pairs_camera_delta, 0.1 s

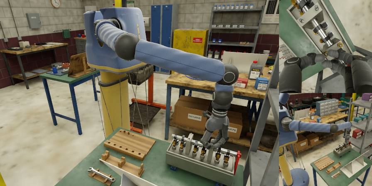R 351 256 855, 1 91 40, 92 -17 36, 0, tips 0 -13 159, 15 15 162, -15 0 156. Camera 763, -2 -91 -41

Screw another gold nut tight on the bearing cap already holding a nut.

position x=-2 y=+1 z=+2 rotation rx=+0.5 ry=+22.6 rz=+10.0 thumb thumb_x=+0 thumb_y=+16 thumb_z=-10 index index_x=+0 index_y=-17 index_z=-10 middle middle_x=+0 middle_y=-5 middle_z=-3
